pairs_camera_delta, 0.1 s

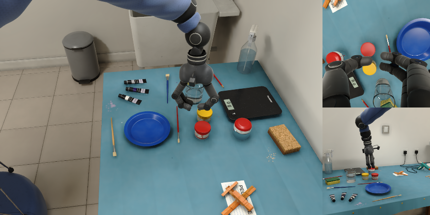R 118 2 992, 3 84 55, -95 -15 29, 18, tips 0 -21 159, 15 19 160, -15 19 160. Camera 817, -1 -71 -71

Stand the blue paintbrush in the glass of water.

position x=-24 y=-37 z=+37 rotation rx=+2.9 ry=-2.9 rz=-3.9 grip=-1 thumb thumb_x=+0 thumb_y=+1 thumb_z=+0 index index_x=+0 index_y=+0 index_z=+0 middle middle_x=+0 middle_y=+0 middle_z=+0
